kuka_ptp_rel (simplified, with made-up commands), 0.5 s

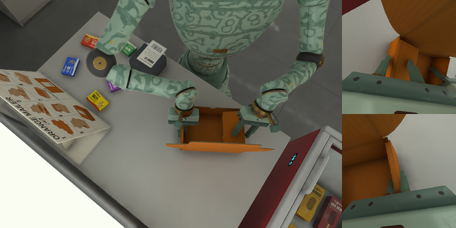R joints 71 40 -101 114 57 -88 119, 458 -161 26, 47 -4 -88, -8 -100 0, 8. L joints 34 21 -44 112 59 -102 85, 478 60 82, 43 -31 -85, -6 -95 32, 48. Torso joints 355. Base. Camera 687 -222 970, -31 2 -95, 3 100 1

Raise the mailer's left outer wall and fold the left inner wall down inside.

R: PTP_REL {A1 0.33, A2 -0.37, A3 0.25, A4 -1.14, A5 2.33, A6 0.35, A7 -0.93}
R: GRIP(0.2)
L: PTP_REL {A1 0.65, A2 -4.04, A3 -5.96, A4 -1.62, A5 -11.50, A6 -8.42, A7 3.82}
L: GRIP(40.6)
SET_torso({t1 -0.8})
